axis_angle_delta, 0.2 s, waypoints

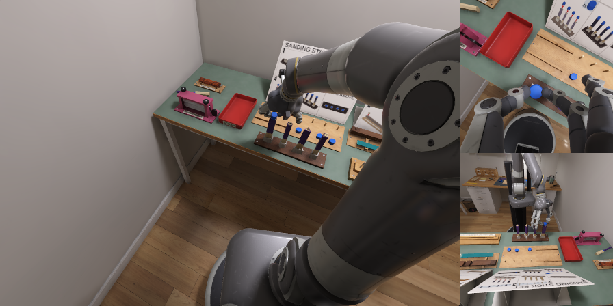R 597 65 181, 44 7 -89, 17 -99 0, 20, tips 0 -24 175, 30 95 176, 0 20 177, -30 94 177. Base. Camera 11 166 715, 57 8 -82, 13 -99 0

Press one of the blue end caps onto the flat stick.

position: 0.0 0.0 -0.3; rotation: 0.08 1.00 0.01 0.4; gripper: 0.4; thumb: 0.0 2.5 -1.1; index: 0.0 -0.1 0.0; middle: 0.0 -3.8 -2.0; ring: 0.0 0.0 0.0
